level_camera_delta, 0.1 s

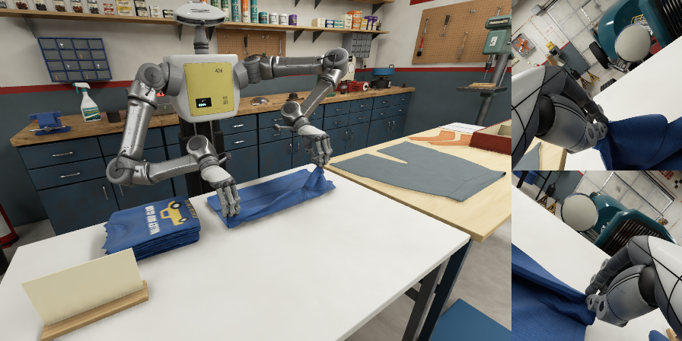R -82 396 599, 20 92 -33, 47 -39 -79, 0, tips 19 50 131, 24 64 136, 7 59 134, -11 57 131. L 213 325 779, 20 92 -33, -47 39 79, 0, tips 19 -52 131, 24 -64 137, 6 -58 134, -11 -54 131. Base. Camera 450, -1 41 91, 100 3 0

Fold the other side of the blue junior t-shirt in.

R500500501t502520490i498482493m499494498r500500500 L499501501t502481490i497522491m500507496r499500500 B500500500
